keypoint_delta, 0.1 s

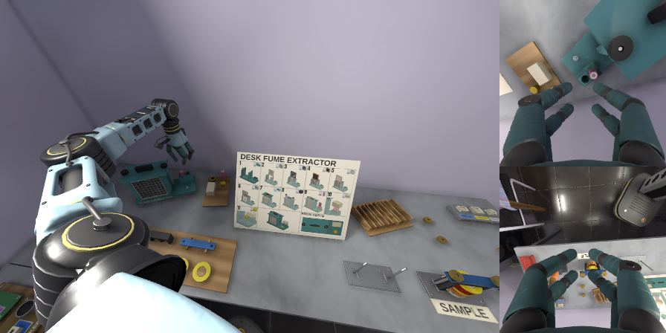R 625 303 -68, 0 100 -1, -98 0 20, 15, tips 19 -16 131, 19 16 131, -19 16 131, -19 -15 131. L -296 463 568, 1 100 -2, -89 2 45, 28, tips 18 22 131, 19 -22 131, -19 -21 131, -19 22 131. Base. Head 36 42. Camera 626, 0 67 74, 100 0 0

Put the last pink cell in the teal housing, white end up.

R500500500505500499496500501t500500500i500501500m500500500r500499500 L527482483490499479509500519t500501500i500500500m500500500r500499500 B500500500
